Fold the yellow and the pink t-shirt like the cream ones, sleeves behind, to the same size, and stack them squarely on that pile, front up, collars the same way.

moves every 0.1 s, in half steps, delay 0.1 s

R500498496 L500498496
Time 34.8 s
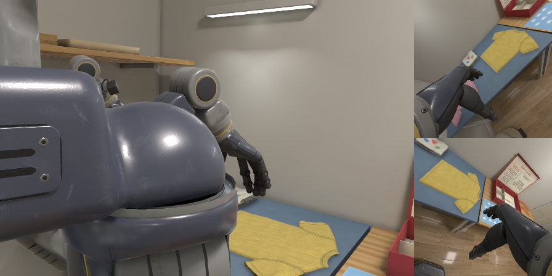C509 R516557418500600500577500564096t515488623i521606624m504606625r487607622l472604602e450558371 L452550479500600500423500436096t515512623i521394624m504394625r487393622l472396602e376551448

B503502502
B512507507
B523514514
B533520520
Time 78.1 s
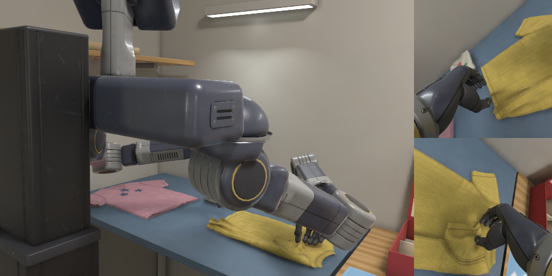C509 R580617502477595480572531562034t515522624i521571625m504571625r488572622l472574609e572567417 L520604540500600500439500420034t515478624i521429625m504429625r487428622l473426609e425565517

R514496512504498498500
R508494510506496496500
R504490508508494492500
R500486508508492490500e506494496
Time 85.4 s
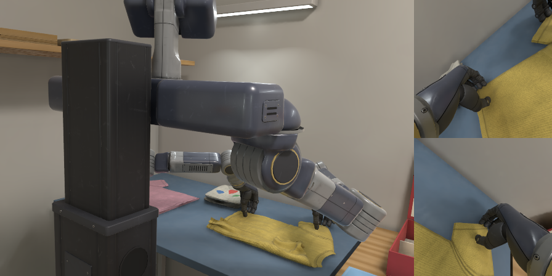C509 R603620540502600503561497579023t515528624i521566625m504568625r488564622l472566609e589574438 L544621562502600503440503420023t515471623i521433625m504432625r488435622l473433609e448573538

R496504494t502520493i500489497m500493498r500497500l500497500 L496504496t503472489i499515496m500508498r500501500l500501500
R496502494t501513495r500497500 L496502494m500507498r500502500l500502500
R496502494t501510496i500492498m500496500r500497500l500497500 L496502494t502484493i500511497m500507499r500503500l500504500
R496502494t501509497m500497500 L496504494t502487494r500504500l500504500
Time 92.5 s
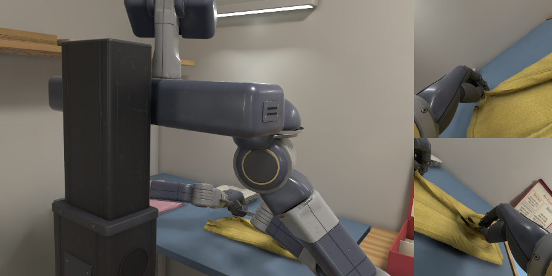C509 R569616495528589536554454570000t513550620i522557626m505557626r488549622l472551609e576594388 L535619550531586541448551432000t515439615i523451623m504453621r488451622l473449609e427591521

L502498504
hold
hold
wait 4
R500496500t506521489i498479491m500489495r500501500l500501500 L500496500t504492495i497511495m500501500r500499500l499499500
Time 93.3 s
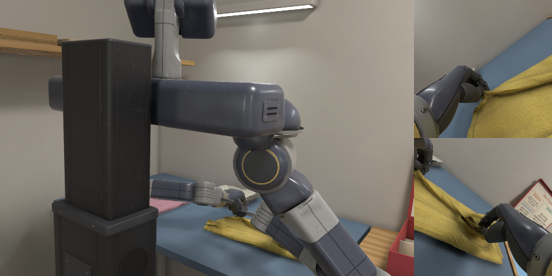C509 R569616495528589536554454570000t513550620i522557626m505557626r488549622l472551609e576594388 L535619551530586540448551431000t515439615i523451623m504453621r488451622l473449609e427590522

R502494502500498500500t504507496i499490495m500497497r499508500l499507501 L502494502t502506502i497502498m500493502r499492501l498493501
R502494502t502486503i499505499m499508499r500513500l499516501 L502494504t501526508i498488501m499485503r500487501l499487501
R504494502t502475504i499512499m500512499r500516500l500518500 L502494504t500535509i499482502m499483503r500484500l501486500
R504494504t502472505i499513500m500512500r501511499 L502494504498502500500t501540510i500481502m500483503r501490499l501489500
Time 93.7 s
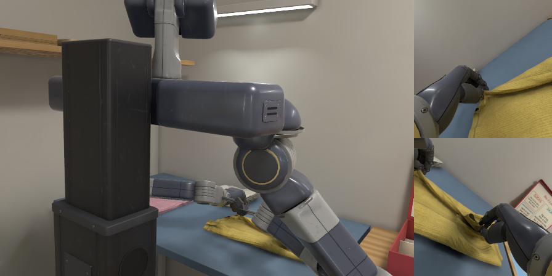C509 R569615496527589537554454571008t515539622i521561625m504563625r487560622l471565610e577593388 L536618552530586540448551431000t514441613i522449622m504448621r487439622l472437610e428590522

R502494504t500482502i500510500m500507500r500509500l501507499 L502494502t502546511i500476504m501485504r500492499l501492500
R502494502t500494500i500503500m500502500 L502492502t503552511i500472505m501488503r500495500l500494500
R502494502t500501500r500504500 L502492504t505549508i499474504m501491502
R502494504t500502500 L502492504t501512501i499498500r500498500
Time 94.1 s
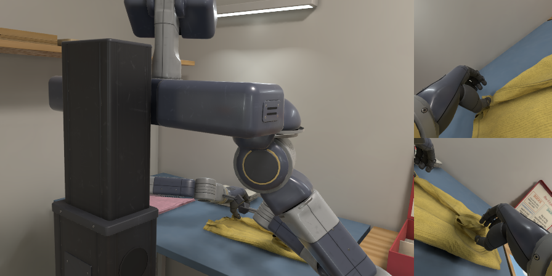C509 R570614497528589537554454571031t515524624i521570625m504569625r488570622l472572609e577593389 L537616553531587540447550431046t517487624i521422626m504431625r488431622l472428610e428589524

R502494504498500502500 L502496500t500502501i499507500m500499500
R502490500496500504500 L500496498498500502500t499496501e504492510
R498488498494500504500 L498490494496500502500t499495500i500505500e504488512
R496484496490500506500 L494482492496500502500t499494500
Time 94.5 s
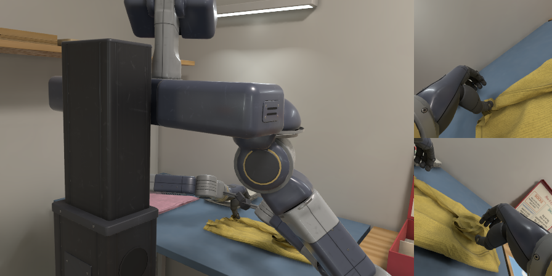C509 R570612497525591533555459573030t515524624i521570625m504569625r488570621l472572609e577594391 L537614552530588538446548430038t516484625i521430626m504431625r488430622l472428610e429587526

R496482494488500510500 L492478492494500504500t499493499
R496480494488500510500 L492476492494500506500t499493499
R496480494488500508500 L492476490494500506500
R496482494488500508500 L492478490494500506500t500497500
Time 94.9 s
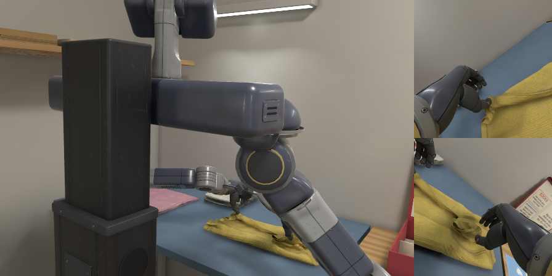C509 R570609496519595525557469576030t515524624i521570625m504569625r488570621l472572609e578594396 L535610551526590534445543428031t515477624i521431626m504431625r488430622l472428610e429585528

R496482496488500510500 L494480490494500504500
R496482496490500508500 L494480490494500504500
R496486496492500506500 L494484492496500504500
L496492496498500502500
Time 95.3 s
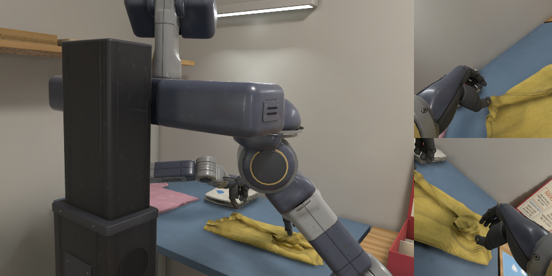C509 R569605495513598517559478578030t515525624i521570625m504569625r488570621l472572609e580593402 L534606549523593530444538427030t515476624i521431626m504431625r488430622l472428610e430582530

hold
R500498498500500500500
L500498498
hold
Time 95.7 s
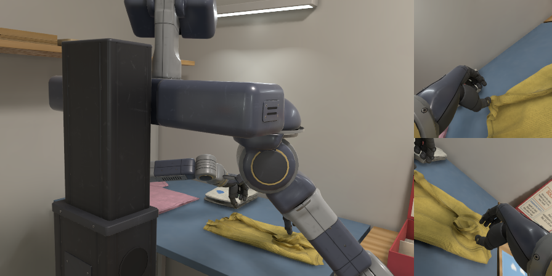C509 R569605495512598517559479578030t515525624i521570625m504569625r488570621l472572609e580593402 L534606549523593530443537427030t515476624i521431626m504431625r488430622l472428610e431582530

R500500500 Lt500503500i500497500m500497500r500497500l500497500
R502500506496500502500 L496498500500502500500
R506500512492500506500 L494496500498504500500
R510502516488500510500 L492496502498506502500
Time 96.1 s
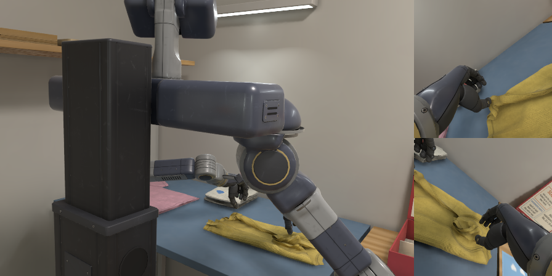C509 R569605496510599514559483579030t515525624i521570625m504569625r488570621l472572609e581593405 L534605549523593529442537427035t515478624i521428626m504428625r487427622l472425610e429582530

R512504518484502512500 L488494502498510502500
R510506516482500512500 L486494500498512504500e476476510
R506510514484500512500 L484492502498514504500
R504512510484500512500 L484492502498516504500
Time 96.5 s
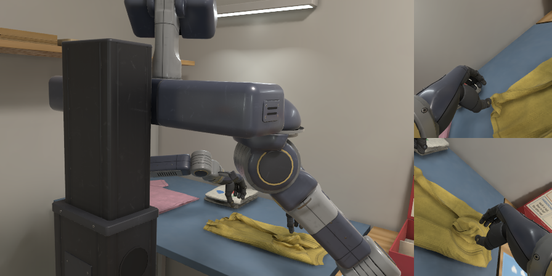C509 R571607500501600501561499580030t515525624i521570625m504569625r488570621l472572609e584589413 L531604549523594525435534432036t515479624i521428626m504428625r487427622l472425610e424577532

R502514506484500512500 L482492500498518504500
R500518504484500512500e508488522 L480490500498518504500
R498524500484500512500e506490518 L480490502496520506500
R498524498488500510500 L480492502496520506500
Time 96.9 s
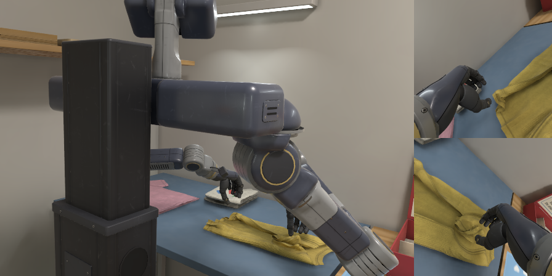C509 R571611500491599488560515579030t515525624i521570625m504569625r488570621l472572609e586587418 L527603550523595520424530442036t515479624i521428626m504428625r488427622l472425610e417570533

R496522496492500508500 L480492500496520506500
R496512494494500504500 L480492498496522506500
R496502492 L482494498498522506500
R494500488 L482494498498520506500
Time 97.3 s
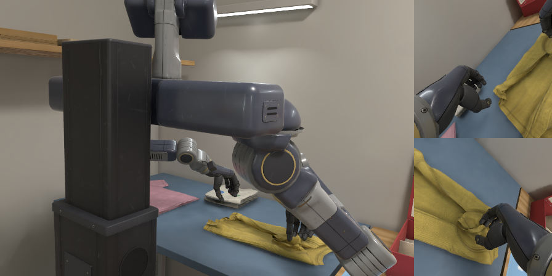C509 R570614500487598483559521578030t515525624i521570625m504569625r488570621l472572609e585588418 L522602549521597514415525455036t515479624i521428626m504428625r488427622l472425610e410559534

R492500484 L484494496496520506500e484440508
R490500482 L484494494496520506500e488436508
R488500480 L484494494496520506500
R486500476 L486496494496522506500
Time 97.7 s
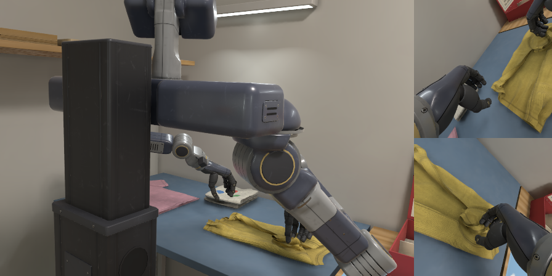C509 R568615496488598483559521578030t515525624i521570625m504569625r488570621l472572609e584589416 L519601549518598508407520468036t515479624i521428626m504428625r488427622l472425610e407546535

R486500474 L488496492496522506500
R486500474 L488496490496520504500
R488500472 L488498488496520504500
R486502470e494506476 L490498486498522506500
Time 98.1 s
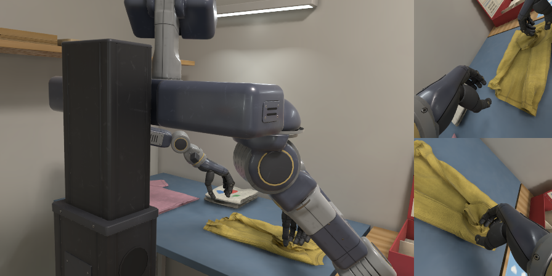C509 R565615490488598483559521578030t515525624i521570625m504569625r488570621l472572609e582592412 L516600547515599503403515483036t515479624i521428626m504428625r488427622l472425610e406540535

R486502470e494506476 L492498486500522506500
R490502472e492506480 L492500486500522504500
R492500478e494506484 L490500486500522504500
R492494486502496500500e498502490 L490500486502522504500
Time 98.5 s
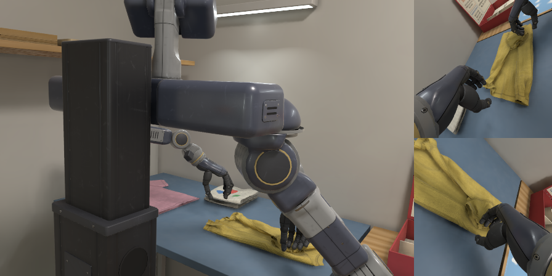C509 R563615485488598483559521578030t515525624i521570625m504569625r488570621l472572609e581593407 L514600544512599500401512500036t515479624i521428626m504428625r488427622l472425610e406542535

R492490494504492498500 L490500484502520504500
R494484498504490498500 L490502484500520504500
R494478500502488498500 L490502484500522504500
R492480504502488498500 L490502484502522504500e508502504
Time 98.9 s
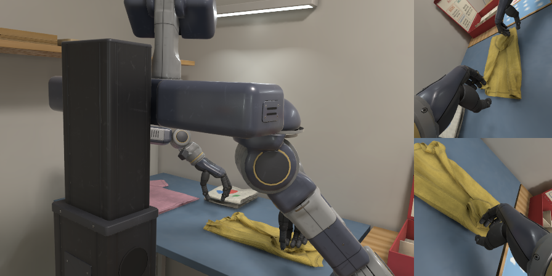C509 R561612484490598485553518583030t515525624i521570625m504569625r488570621l472572609e582592406 L512601541509600499402509516036t515479624i521428626m504428625r488427622l472425610e406545535

R494482506504488498500 L490502482502522504500
R494482506504488498500 L490502482500522504500
R496482506504488498500 L490502482500522504500
R496482508504488498500 L490504482502520504500
